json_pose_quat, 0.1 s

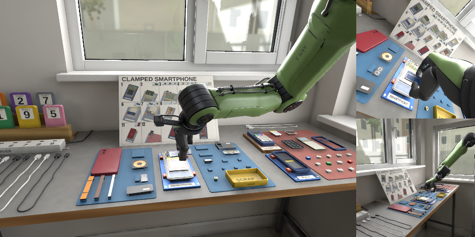R 282 -430 83, -1 -9 -100, -4 -99 9, 11, tips 17 29 107, 18 64 108, 6 45 63, -10 43 56. Base. Camera 383 94 375, -16 -93 -32, -99 17 2
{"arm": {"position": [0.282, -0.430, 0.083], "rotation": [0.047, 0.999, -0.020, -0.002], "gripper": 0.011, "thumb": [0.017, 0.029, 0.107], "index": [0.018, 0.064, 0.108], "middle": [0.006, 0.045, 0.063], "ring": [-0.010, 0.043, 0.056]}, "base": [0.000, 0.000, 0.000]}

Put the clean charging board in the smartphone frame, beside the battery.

{"arm": {"position": [0.281, -0.430, 0.060], "rotation": [0.050, 0.999, -0.020, -0.003], "gripper": 0.000, "thumb": [0.018, 0.035, 0.104], "index": [0.019, 0.058, 0.105]}}
